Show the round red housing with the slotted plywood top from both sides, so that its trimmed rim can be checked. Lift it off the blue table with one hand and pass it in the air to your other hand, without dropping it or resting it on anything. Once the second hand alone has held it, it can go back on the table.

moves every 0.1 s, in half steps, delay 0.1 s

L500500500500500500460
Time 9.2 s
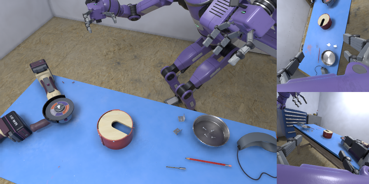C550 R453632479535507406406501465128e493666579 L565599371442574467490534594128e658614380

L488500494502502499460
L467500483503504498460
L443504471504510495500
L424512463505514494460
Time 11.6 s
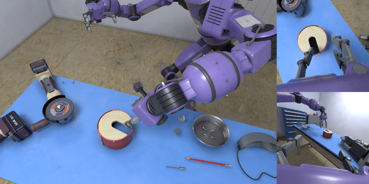C550 R453632479535507406406501465128e493666579 L494651347458585531560500580067e593584368

L479538511500496500500
L475548517
L476546518
L481538515
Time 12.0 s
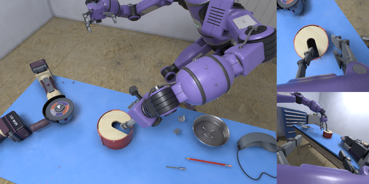C550 R453632479535507406406501465128e493666579 L490659350458585531559500581067e589586368

L484532509
L489522506
L494514505
L497506502
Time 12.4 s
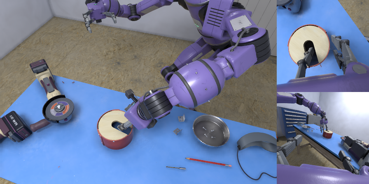C550 R453632479535507406406501465128e493666579 L487665352458585531559500581067e585587368

hold
L500500500
L500500500499500498468
hold
hold
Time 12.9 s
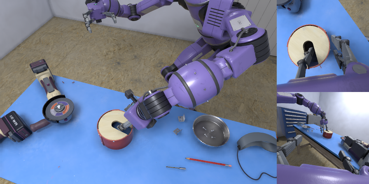C550 R453632479535507406406501465128e493666579 L486666352458586530559500581067e585588369

hold
hold
hold
hold
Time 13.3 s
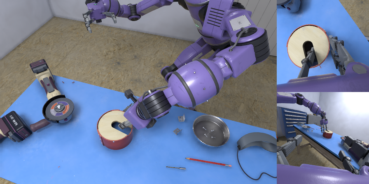C550 R453632479535507406406501465128e493666579 L486666352459586530559500581050e584588369

hold
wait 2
R503492478501500502460 L500486500
R507482450505500504460 L501470502
R510474421510502507460 L500452503500502503500
